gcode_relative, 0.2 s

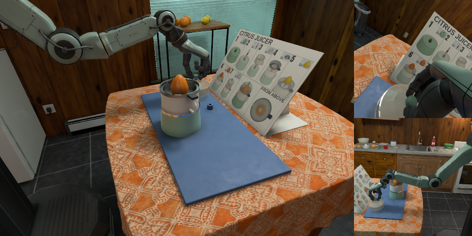R 800 49 110, 1 0 -100, 100 -9 1, 17, tips 20 37 148, 31 73 150, 9 73 149, -13 49 74. Camera 472 -761 460, 23 81 -54, 95 -30 -4

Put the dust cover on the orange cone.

G91 G1 X-2.4 Y-4.4 Z47.5 A0.0 B0.0 C0.0 S2.5
M100 (middle) -0.6 -0.9 0.2
M100 (ring) 0.0 1.0 -2.0
